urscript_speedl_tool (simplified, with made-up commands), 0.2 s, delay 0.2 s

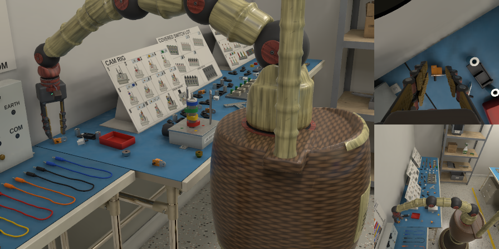R -483 568 1469, -6 99 10, 84 -1 54, 38. Base. Camera 615, -1 35 93, 100 2 0

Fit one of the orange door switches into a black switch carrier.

speedl(in_tool([-0.002, 0.000, 0.005, 0.00, 0.00, 0.00]), a=5)
rq_move(182)
set_base([0.000, 0.000, 0.00])
